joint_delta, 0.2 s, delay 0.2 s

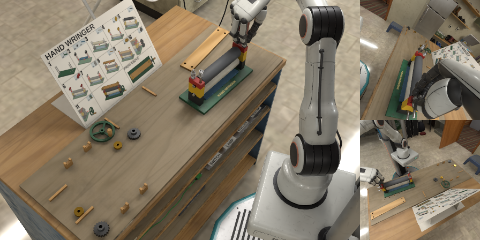R joints 68 32 72 -7 121 -164, 369 -452 166, 3 5 -100, 61 79 6, 5, tips 20 52 177, 34 78 178, 9 79 178, -14 61 79, -31 60 72. Torso joints 410. Camera 212 754 1172, 20 -59 -78, -94 -33 1

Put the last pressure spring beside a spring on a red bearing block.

R500501504504492500506t500497500i500505500m500504500r500500500l501500500
